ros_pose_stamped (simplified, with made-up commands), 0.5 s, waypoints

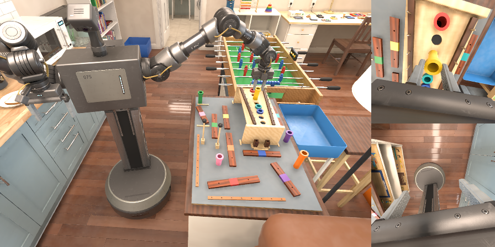R 358 -146 381, 0 0 -100, 0 -100 0, 110. L 68 836 216, 0 0 -100, 23 97 0, 36. Base. Camera 1014 237 866, -73 12 -67, 17 99 0
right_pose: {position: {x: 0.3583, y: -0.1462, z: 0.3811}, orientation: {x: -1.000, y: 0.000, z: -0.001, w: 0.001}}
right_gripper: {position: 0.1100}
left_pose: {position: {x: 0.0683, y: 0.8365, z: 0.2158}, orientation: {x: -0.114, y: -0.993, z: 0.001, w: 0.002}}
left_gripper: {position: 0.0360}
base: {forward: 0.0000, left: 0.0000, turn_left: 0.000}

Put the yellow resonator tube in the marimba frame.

right_pose: {position: {x: 0.3584, y: -0.1458, z: 0.3813}, orientation: {x: -1.000, y: 0.000, z: -0.001, w: 0.001}}
left_pose: {position: {x: 0.0684, y: 0.8368, z: 0.1544}, orientation: {x: -0.114, y: -0.993, z: 0.001, w: 0.001}}
left_gripper: {position: 0.0300}
